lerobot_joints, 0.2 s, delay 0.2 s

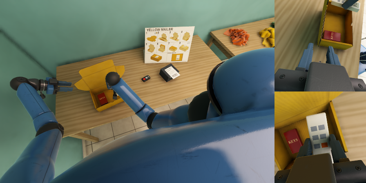R joints -24 11 106 -10 -98 29, 530 -60 138, 36 -3 -93, -14 -99 -2, 45. L joints 17 36 67 50 -110 -89, 618 215 200, 2 -74 -67, -100 -4 2, 35. Torso joints 724. Base. Camera 89 -27 831, 43 -20 -88, -42 -91 0
{"right_j1.pos": -23.7, "right_j2.pos": 10.5, "right_j3.pos": 106.0, "right_j4.pos": -9.9, "right_j5.pos": -97.6, "right_j6.pos": 29.1, "right_grip.pos": 48, "left_j1.pos": 17.2, "left_j2.pos": 35.6, "left_j3.pos": 67.4, "left_j4.pos": 49.7, "left_j5.pos": -110.3, "left_j6.pos": -89.3, "left_grip.pos": 37, "t1.pos": 723.8, "forward.pos": 0.0, "left.pos": 0.0, "turn_left.pos": 0.0}

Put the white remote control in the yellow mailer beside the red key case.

{"right_j1.pos": -29.2, "right_j2.pos": 11.7, "right_j3.pos": 97.8, "right_j4.pos": -11.3, "right_j5.pos": -86.7, "right_j6.pos": 25.7, "right_grip.pos": 31, "left_j1.pos": 17.1, "left_j2.pos": 35.5, "left_j3.pos": 67.6, "left_j4.pos": 49.8, "left_j5.pos": -110.4, "left_j6.pos": -89.2, "left_grip.pos": 37, "t1.pos": 723.8, "forward.pos": -0.1, "left.pos": 0.0, "turn_left.pos": 0.0}
